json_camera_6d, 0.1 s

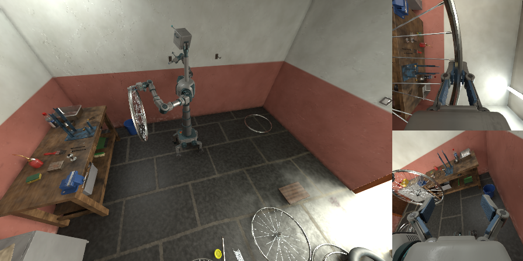R -390 -956 1886, -87 49 -4, -26 -39 88, 96. L -670 -411 1329, -77 43 -47, 3 -71 -70, 12. Base. Camera 2141, 3 -70 -71
{"right": {"position": [-0.390, -0.956, 1.886], "rotation": [-0.423, -0.778, -0.465, -0.258, -0.388, 0.885], "gripper": 0.096}, "left": {"position": [-0.670, -0.411, 1.329], "rotation": [0.640, 0.555, -0.532, 0.031, -0.710, -0.704], "gripper": 0.012}, "base": [0.000, 0.000, 0.000]}

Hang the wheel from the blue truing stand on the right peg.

{"right": {"position": [-0.389, -0.956, 1.886], "rotation": [-0.422, -0.778, -0.465, -0.258, -0.388, 0.885], "gripper": 0.096}, "left": {"position": [-0.668, -0.413, 1.327], "rotation": [0.639, 0.553, -0.535, 0.029, -0.712, -0.702], "gripper": 0.000}, "base": [-0.005, -0.002, -0.006]}
